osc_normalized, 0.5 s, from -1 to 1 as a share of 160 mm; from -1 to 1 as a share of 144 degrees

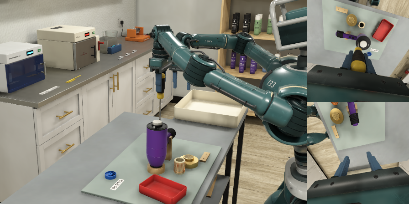R 493 -257 1114, 0 -1 -100, 100 -8 0, 52. L 525 -15 1176, 0 0 -100, 9 100 0, 29. Base. Camera 143 1372 1622, 27 -90 -33, -96 -29 2

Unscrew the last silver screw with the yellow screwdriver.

[0.000, 0.000, 0.000, 0.000, 0.000, 0.000, 0.05, -0.006, 0.005, -0.004, 0.001, 0.000, 0.407, 0.98, 0.000, 0.000, 0.000]
